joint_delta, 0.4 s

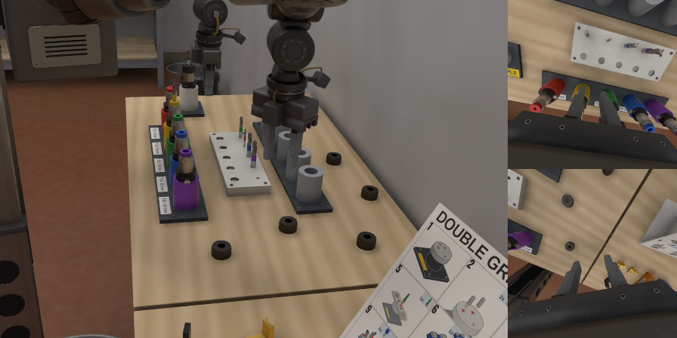R joints 114 56 -127 133 -69 -2 -47, 381 -362 262, 0 0 -100, 49 -87 0, 43. L joints 95 24 -116 117 -67 -6 -11, 434 177 192, -1 0 -100, -20 -98 0, 26. Torso joints 932. Base. Camera -64 -1193 738, 38 80 -47, 92 -40 6

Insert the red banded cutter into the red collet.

R499500500499501500499500 L430416489240542537347500 B500500500
